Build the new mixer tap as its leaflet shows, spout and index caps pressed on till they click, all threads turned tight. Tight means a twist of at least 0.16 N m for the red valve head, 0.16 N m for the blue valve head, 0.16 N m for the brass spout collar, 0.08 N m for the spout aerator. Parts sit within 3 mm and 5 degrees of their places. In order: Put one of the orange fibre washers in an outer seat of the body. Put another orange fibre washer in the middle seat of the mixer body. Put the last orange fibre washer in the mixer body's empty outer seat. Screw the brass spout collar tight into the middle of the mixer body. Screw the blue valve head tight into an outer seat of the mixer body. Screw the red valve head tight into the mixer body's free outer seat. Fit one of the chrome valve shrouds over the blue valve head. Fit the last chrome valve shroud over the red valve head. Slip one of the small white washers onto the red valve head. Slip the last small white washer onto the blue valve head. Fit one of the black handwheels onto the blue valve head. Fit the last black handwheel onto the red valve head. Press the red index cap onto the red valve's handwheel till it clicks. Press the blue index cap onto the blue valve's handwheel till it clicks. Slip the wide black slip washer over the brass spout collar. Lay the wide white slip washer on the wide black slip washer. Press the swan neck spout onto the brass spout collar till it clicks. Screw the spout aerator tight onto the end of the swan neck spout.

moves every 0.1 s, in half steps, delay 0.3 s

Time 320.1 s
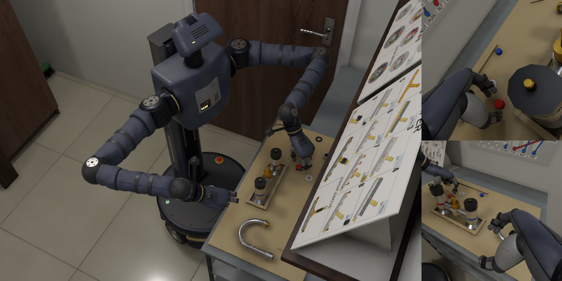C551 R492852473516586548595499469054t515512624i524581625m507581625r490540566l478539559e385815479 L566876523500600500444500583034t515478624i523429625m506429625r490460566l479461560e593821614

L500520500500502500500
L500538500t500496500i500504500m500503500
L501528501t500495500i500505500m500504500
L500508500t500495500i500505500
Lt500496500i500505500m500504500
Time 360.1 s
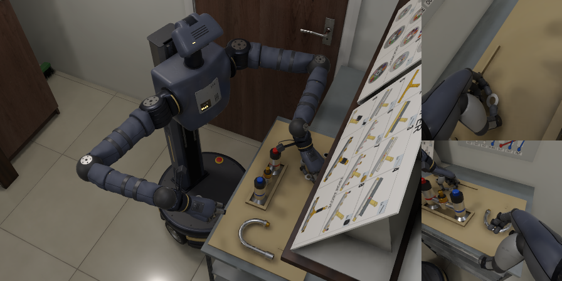C551 R481852463519587546593499463054t515512624i524581625m507581625r490540566l478539559e378817484 L575884511500600500444500583011t518472607i518435608m506457568r491460560l479460554e591824607

L499476499t500496498m500500497r499499498l500499498
L497450500
L490424499e503460500
L479410497m500499498r500499499l500499499e498452493
L463406494e495448485
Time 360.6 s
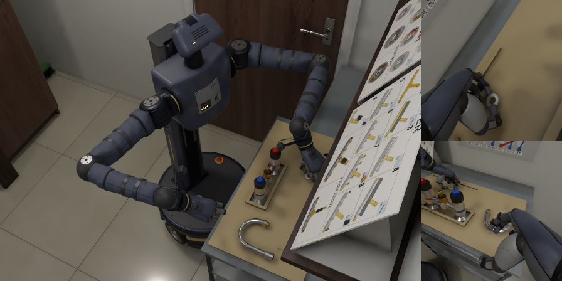C551 R482852463519587546593499463054t515512624i524581625m507581625r490540566l478539559e378817484 L575877511500600500444500583011t518472607i518435608m506456564r490459557l479459552e591822607

L447414493500500500500e490452475
L431424490m500499500r500498499
L417440488
L406460489
L401478488
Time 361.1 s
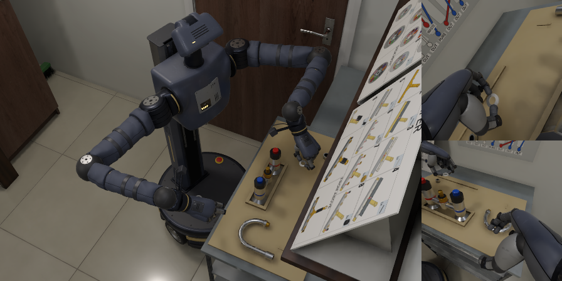C551 R481852463519587546593499463054t515512624i524581625m507581625r490540566l478539559e378817484 L564856510500600500444500583012t518472607i518435608m506455563r490458556l478458551e589809602

L404500488e468484437
L414516488e468490442
L441528491
L467532495
L487522499
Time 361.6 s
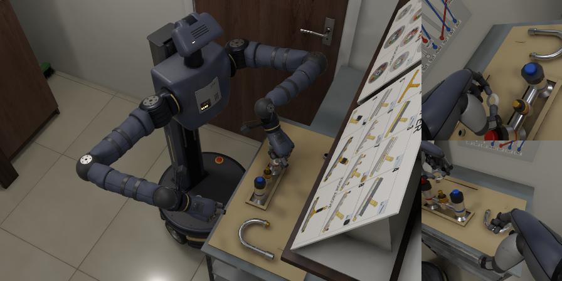C551 R481852463519587546593499463054t515512624i524581625m507581625r490540566l478539559e378817484 L538852506500600500444500583012t518472607i518435608m506455563r490457556l478458551e582804585

hold
hold
hold
L500504503
L500508503
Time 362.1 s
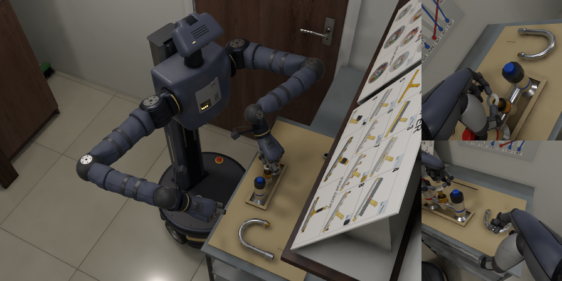C551 R481852463519587546593499463054t515512624i524581625m507581625r490540566l478539559e378817484 L534856506500600500444500583012t518472607i518435608m506455563r490457556l478458551e580806582

L500510503
L500510503
L500512500
L500516500
L500520500
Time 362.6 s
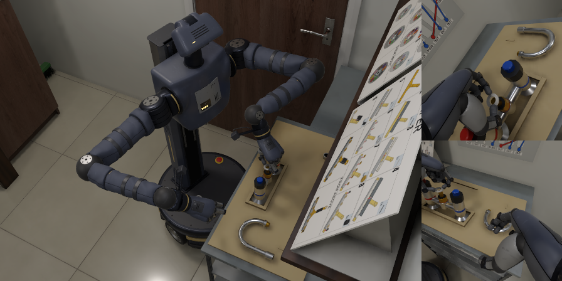C551 R481852463519587546593499463054t515512624i524581625m507581625r490540566l478539559e378817484 L534858506500600500444500583012t518472607i518435608m506455563r490457556l478458551e580807582

L500524503
L500522503
L499514501t500495498i501507498
hold
L499502501
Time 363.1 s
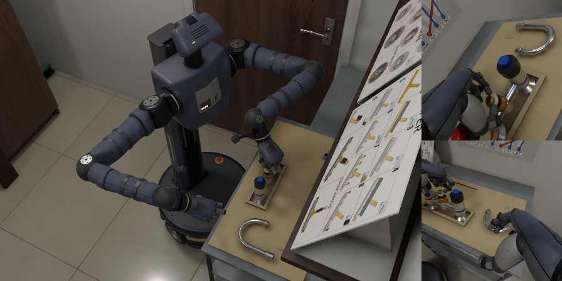C551 R482852463519587546593499463054t515512624i524581625m507581625r490540566l478539559e378817484 L534863506500600500444500583011t517472606i518436607m506455563r490457556l478458551e580810582

hold
hold
Lt500496498i500505498
L499498501500498500500t500499499i500502499
Lt500501500i500499500
L500498500500498500500t500503500i500498500
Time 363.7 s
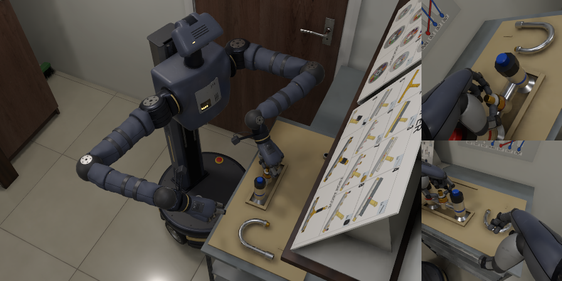C551 R481852463519587546593499463054t515512624i524581625m507581625r490540566l478539559e378817484 L534864506500600500444500583011t517471607i518436607m506455563r490457556l478458551e580811582

Lt500504500i500497500
L500494500500498500500t500505500i500496500
L498480493t499505500i499494500m500501505r500502504l500501504
L494466479m500502507r500501504l500501503
L488468460t500502500m500502507r500502507l501502506
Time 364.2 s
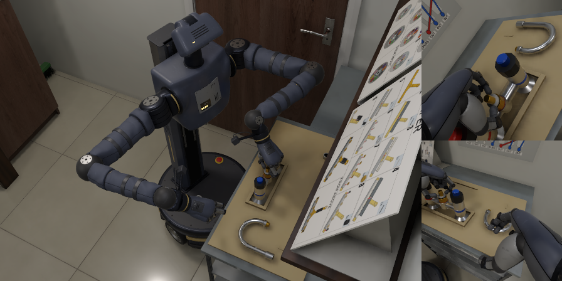C551 R481852463519587546593499463054t515512624i524581625m507581625r490540566l478539559e378817484 L534863506500600500443500582017t517475607i518433608m506455563r490457556l478458551e580811581

L484482446m500500506l500501503e471486464
L489492461m500500505r500500504l500500503
Lr500500502l500500502
Lr500500502
hold
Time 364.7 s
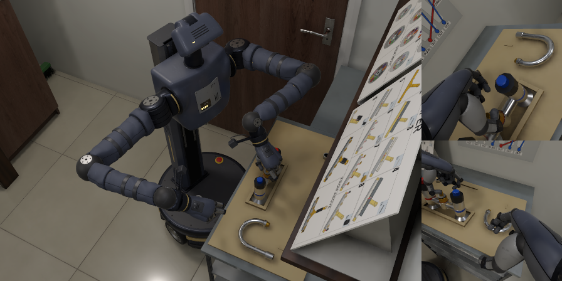C551 R481852463519587546593499463054t515512624i524581625m507581625r490540566l478539559e378817484 L531857496500600501443499582022t517479607i517428608m506456572r490459563l478460557e575807575

L500500500r500500502l501500501
hold
Lt500501501i499497501m500500501
Lt500510509i499484506m499495512r500501505l500501502
Lt500527514i500463506m498475533r498491529l500501516
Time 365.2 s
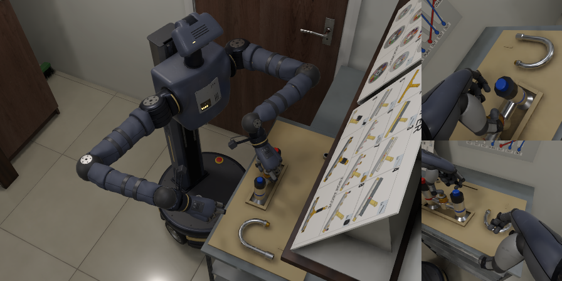C551 R481852463519587546593499463054t515512624i524581625m507581625r490540566l478539559e378817484 L531857496500600500442500582021t517479607i517428608m506457574r490459566l479460559e575807575

Lt500544507i503453500m498435538r496457547l497482540
Lt498548491i505459493m499421522r495423538l492440540
Lt496532487m500440503r498425514l489418512
Lt499516490i503490496r501453494l493432486
Lm500489495r502482493l498469483
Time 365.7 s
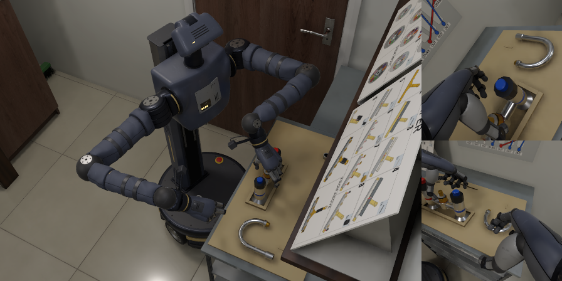C551 R481852463519587546593499463054t515512624i524581625m507581625r490540566l478539559e378817484 L531857496500600500442500582096t516524615i519376609m504389615r486406617l474427606e575807575

Lt501503497r501488494l501491491
L499486499t500497502i500501501m500498500r500496499l501499499
L498460496500502500500t500493504i500503501m500501501
L494436479499514499500t500499500i500502501m499500500
L487422457499530499500t500497502i500504503m500501501
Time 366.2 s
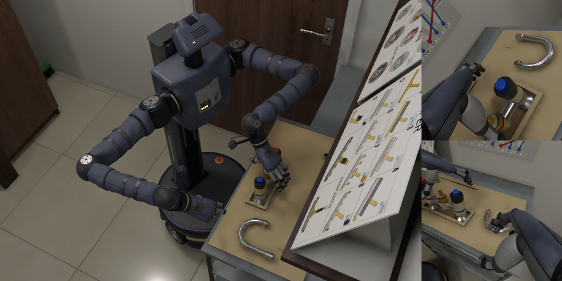C551 R481852463519587546593499463054t515512624i524581625m507581625r490540566l478539559e378817484 L531856496500600500442500582096t515536607i521370607m504370609r487371606l470378587e574807574

L478432428499548499500t500501500i500502502m500502502
L471462403497564497500i500499499m500501500e466502462
L469498390496572499500t500496503i500501500m500502501e462522456
L470528388496572499500t500499500i500500501m500501500e453540448
L471554397496568499500t500497502i500503502m500501501e444544445
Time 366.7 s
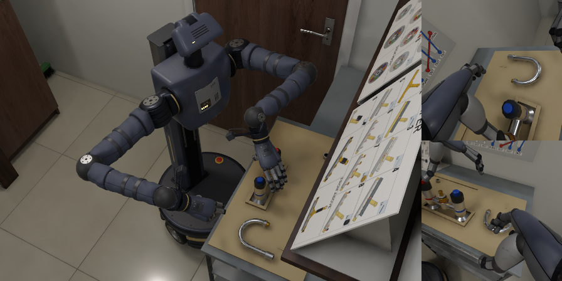C551 R481852463519587546593499463054t515512624i524581625m507581625r490540566l478539559e378817484 L527840481501600499474501596096t515532610i521374610m504373611r487373608l470378587e569802570

L474574408494562498500t500495503i500504503m500502501e436552443
L480588423494550498500t500494504
L484600440496538499500t500504498i500499500m500500501
L489596461497526500500
L493584481497514500500
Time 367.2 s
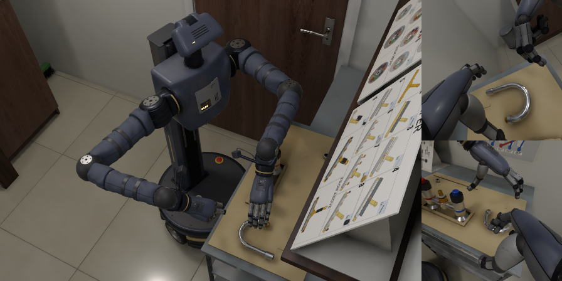C551 R481852463519587546593499463054t515512624i524581625m507581625r490540566l478539559e378817484 L520855455501600496533503594096t515527614i521377612m504375611r487373608l470378587e553815555

L498556493499506499500i500499499
L499526499
L500506500
hold
hold
